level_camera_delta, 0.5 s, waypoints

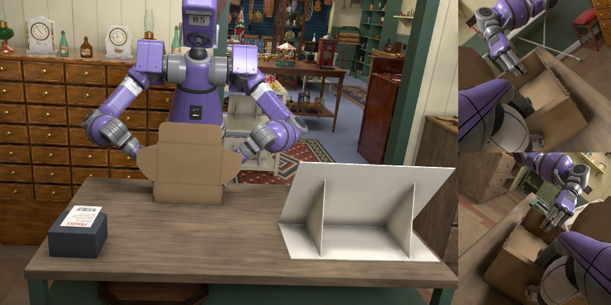R -210 583 1312, 19 98 -1, 98 -19 -1, 5, tips 16 40 123, 24 59 125, 6 60 124, -10 44 56. L 13 583 1318, -12 99 -2, 99 12 6, 4, tips 15 -37 123, 23 -56 123, 7 -56 123, -11 -43 58. Base. Camera 630, 2 33 94, 100 -7 0

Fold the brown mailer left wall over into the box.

R499511501503500501495t501513495i499494498m499494498r500500500 L501497500501499520496t503473487i498509496m499510495r500500499 B500500500
